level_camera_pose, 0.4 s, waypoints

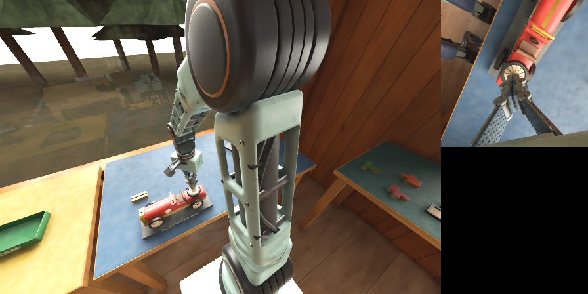R -119 532 375, 0 100 1, -95 0 31, 0. Base. Camera 676, 0 65 76, 100 0 0
R470633344500600501405500531000 B500500500

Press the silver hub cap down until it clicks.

R470637344500600501405500531000
